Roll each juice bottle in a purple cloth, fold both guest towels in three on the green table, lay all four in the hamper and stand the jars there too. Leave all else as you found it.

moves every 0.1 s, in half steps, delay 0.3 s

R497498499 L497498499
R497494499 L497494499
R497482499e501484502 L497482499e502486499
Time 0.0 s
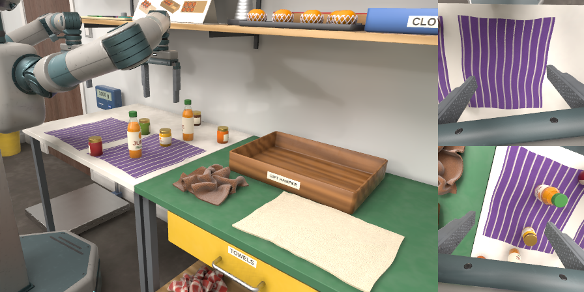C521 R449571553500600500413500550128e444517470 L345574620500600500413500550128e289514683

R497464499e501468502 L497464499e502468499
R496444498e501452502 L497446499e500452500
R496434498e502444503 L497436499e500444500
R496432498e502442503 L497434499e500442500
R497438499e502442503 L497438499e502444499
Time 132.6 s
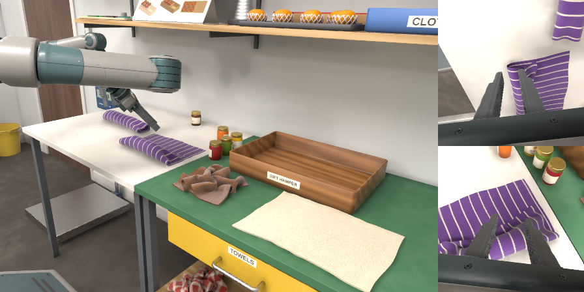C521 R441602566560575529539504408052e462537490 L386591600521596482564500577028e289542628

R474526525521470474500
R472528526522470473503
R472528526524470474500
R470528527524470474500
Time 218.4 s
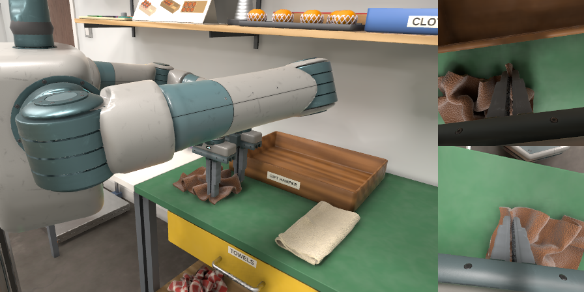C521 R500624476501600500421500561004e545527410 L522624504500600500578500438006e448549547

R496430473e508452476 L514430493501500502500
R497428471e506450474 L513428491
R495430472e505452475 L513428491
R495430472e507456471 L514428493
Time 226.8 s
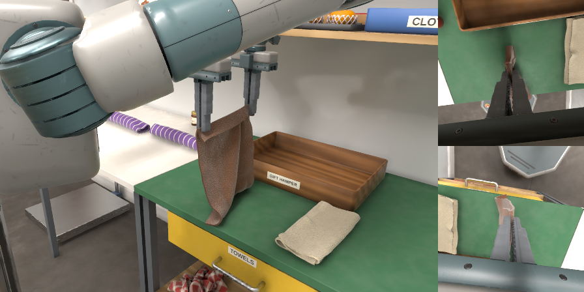C521 R494565449501600500421500562004e550480388 L526564489500600500578500438006e459508540

hold
hold
R499488496 L499488496
R499478496499500503500 L501480494
R501470494 L501472494
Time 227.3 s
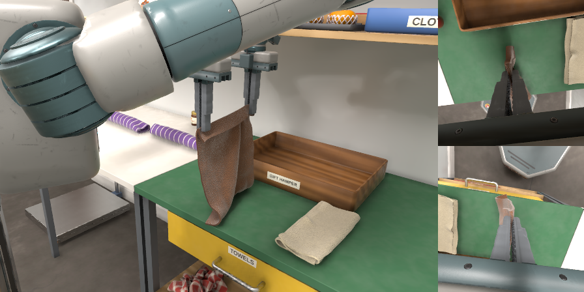C521 R494565449501600500421500562004e550480388 L526564489500600500578500438006e459508540

R500468493 L501468494
R500468493 L501468494
R498468494500502500500e495480489 L501468494
R499468496 L501468494
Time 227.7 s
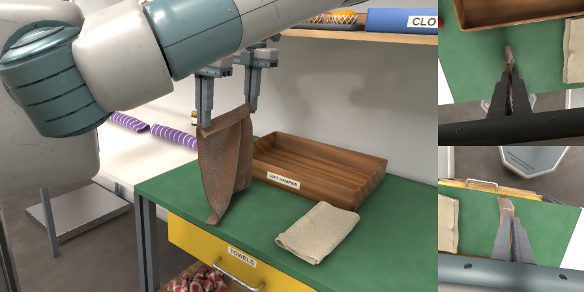C521 R495561449500600500421500562004e550479386 L526561489500600500578500438006e460507540

R499468496 L501468494502500499500
R501468494 L501468494
R501468494498500501500 L501468494
R501476494
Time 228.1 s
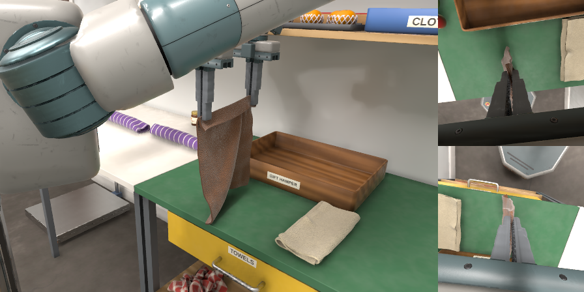C521 R495557448500600500422500562004e549476384 L527556488500600500578500438006e460504539

hold
hold
L499496498
hold
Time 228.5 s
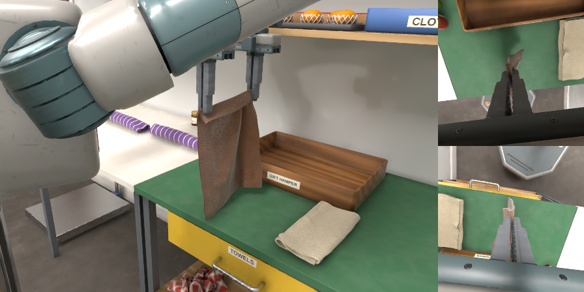C521 R495552448499600500422500562004e548473383 L527552488500600501578500438006e461501538

hold
hold
hold
R496500498
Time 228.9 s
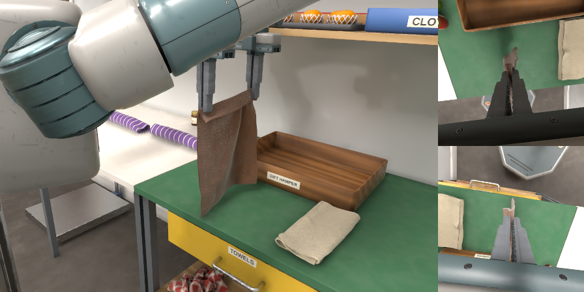C521 R495552448499600500422500562004e548473383 L527552488500600501578500438006e461501538

hold
hold
hold
hold
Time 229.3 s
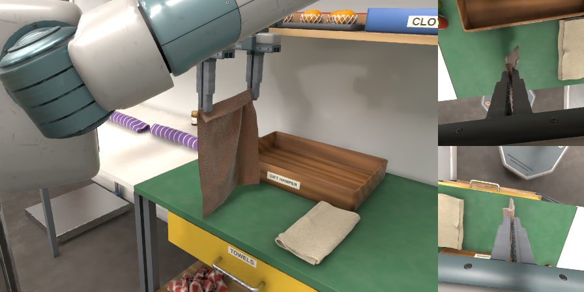C521 R495552448499600500422500562004e548473383 L527552488500600501578500438006e461501538

R508496487 L509496489
R521494478 L523494480e524492479
R532494469 L533494470
R540496463 L541496465
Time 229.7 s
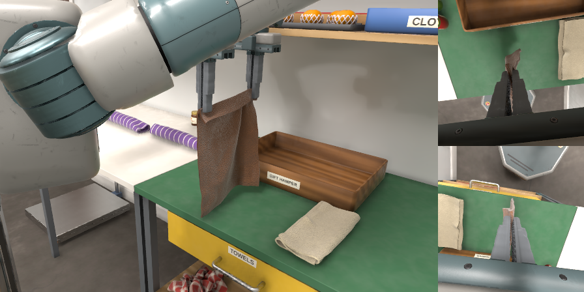C521 R495552448499600500422500562004e548473383 L527552488500600501578500438006e461501538

R543498461 L543496461
R543500461 L545498462
R542500462 L543498464
R542498462 L542498462
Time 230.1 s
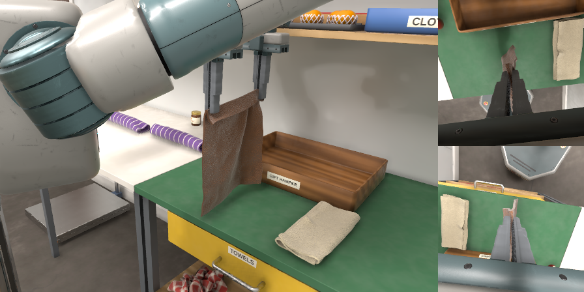C521 R501551442499600500422499562004e551475375 L533551483500600501578501438006e467500532

R542498462 L542498462
R542498462 L542498462
R535498469 L535498469
R526498475e507504464 L528498476
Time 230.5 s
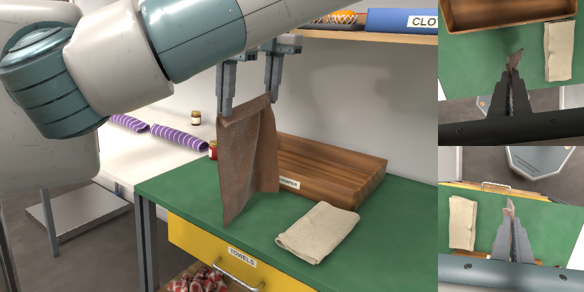C521 R508552437499600500422499562004e554476368 L540551478500600501578501438006e472500528

R519498482 L520498484
R514498485 L515498487
R509498489 L509498492
L504498495
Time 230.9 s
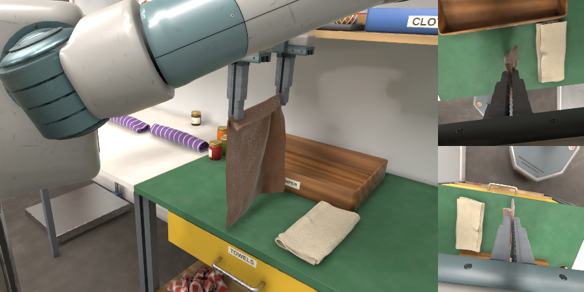C521 R514551432499600500422499562004e556478359 L546551472500600501578501438006e478499521

hold
hold
hold
hold
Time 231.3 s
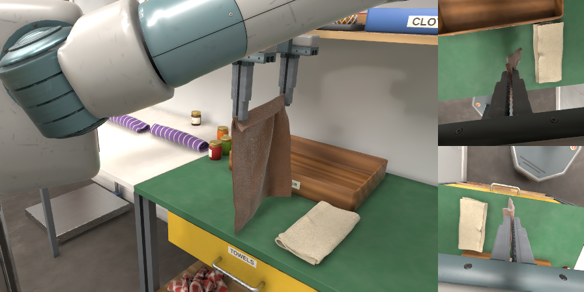C521 R516551431499600500422499562004e556478357 L548551471500600501578500438006e479499519

hold
hold
hold
hold
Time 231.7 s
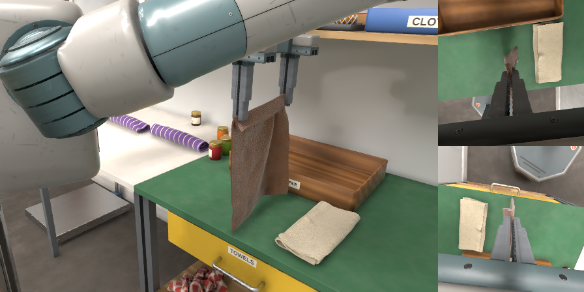C521 R516551431499600500422500562004e556478357 L548551471500600501578500438006e479499519

hold
hold
hold
hold
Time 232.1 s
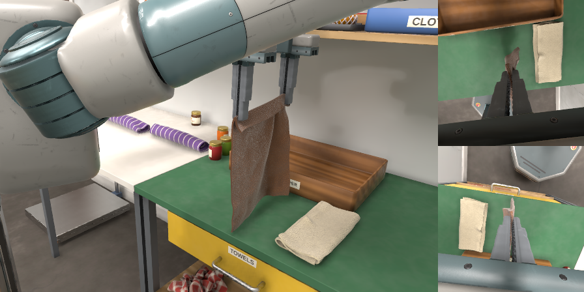C521 R516551431499600500422500562004e556478357 L548551471500600501578500438006e479499519

hold
R491510508 L492510510
R486522519 L488520518
R478532525 L481530525
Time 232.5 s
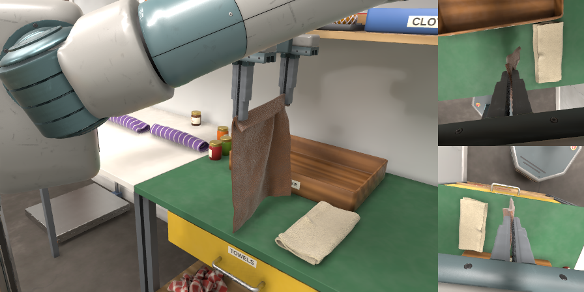C521 R516551431499600500422499562004e556478357 L548551471500600501578500438006e479499519

R475534527 L476532529e479520529
R472534526 L472532526e477518530
R471532525 L471532525e479516526
R468534524 L468532524
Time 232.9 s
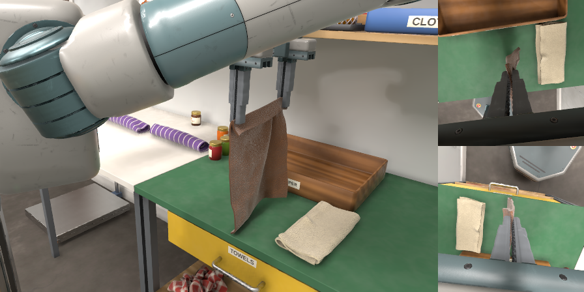C521 R513556434499600499422500562004e556480362 L546556475500600501578500438006e477502523

R465536526 L466536528
R464538529 L465536531
R464538532 L466538532
R473532538 L473530538
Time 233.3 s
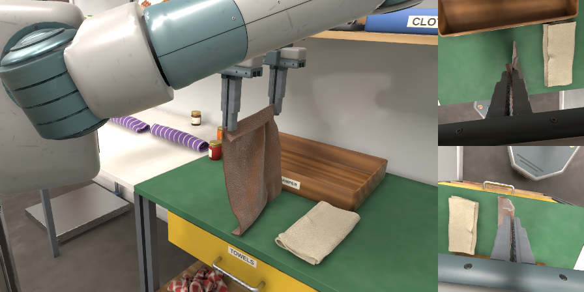C521 R509561438499600500422500562004e556481367 L542560478500600501578500438006e474504527

R480524542 L482524544
R488520547 L488520547
R490518550 L490518550
R490518550 L490516550
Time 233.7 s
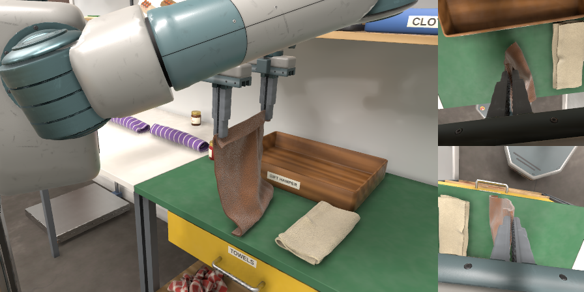C521 R504567444499600499422500562004e554485378 L537567485500600501578500438006e468508533

R488518549e488510547 L487516552
R485516549 L486516551
R482518548 L482518551
R469530550 L471530549
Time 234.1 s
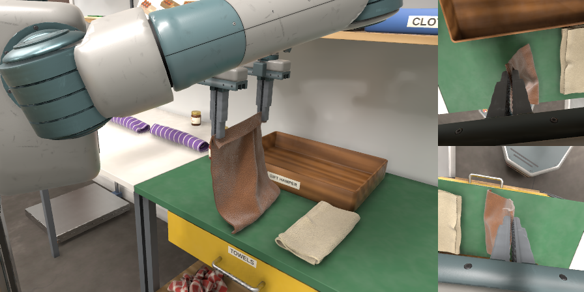C521 R503570452499600499422500562004e553487384 L535570492500600501578500438006e464510536

R456544549 L456544549
R446556549 L446554549
R442562549 L440560550e438532540
R437566550 L438564552
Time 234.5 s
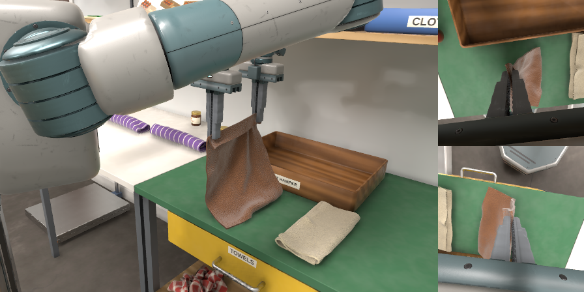C521 R499575461499600499422500562004e549490396 L531575501500600501578500438006e457514542

R434570549 L436570551
R433574551 L434574549
R436572548 L436570548
R450552534 L453550534
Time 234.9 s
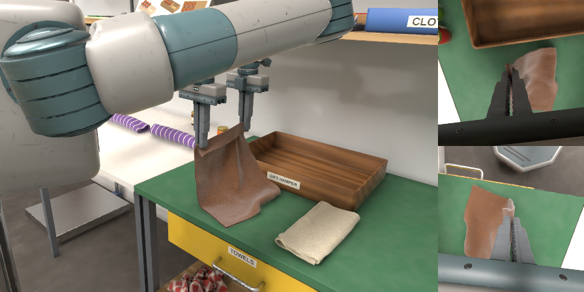C521 R489585469499600499422500562004e544496408 L521585510500600501578500438006e446519549

L474526518
hold
hold
hold
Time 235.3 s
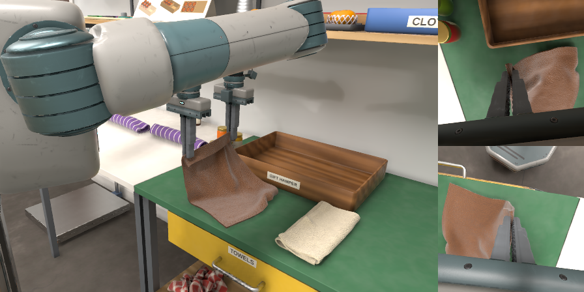C521 R481595476500600499422500562004e538503418 L513595516500600500578500438006e437524553

L499498498
hold
R496502501 L497502499
R483522511 L487520509
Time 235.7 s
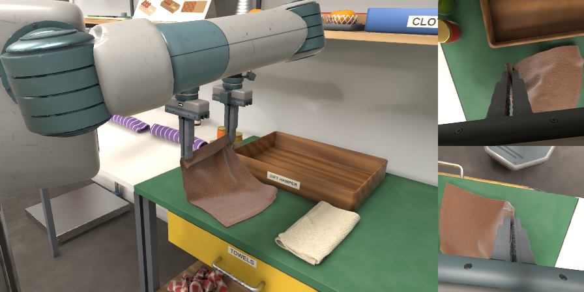C521 R481595476499600500422500562004e538504418 L513595516500600501578500438006e436525553

R467546522e473530535 L475544520
R455564533 L464564529e462530511
R448572538 L459572533e457530512
R448570538 L460568534
